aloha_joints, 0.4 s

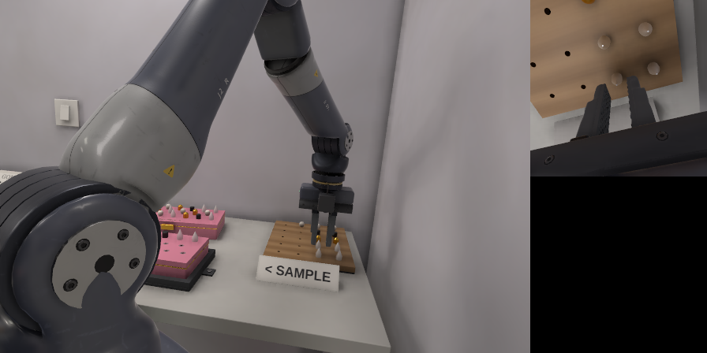R joints 5 42 82 0 56 -29, 545 -41 918, 1 0 -100, 40 -92 0, 21. Torso joints 507. Base. Camera -51 -260 1174, 83 52 -19, 54 -84 6
[0.087, 0.733, 1.426, 0.006, 0.974, -0.500, 0.19, 0.507, 0.000, 0.000, 0.000]

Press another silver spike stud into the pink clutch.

[0.085, 0.729, 1.431, 0.006, 0.973, -0.498, 0.19, 0.507, 0.000, 0.000, 0.000]
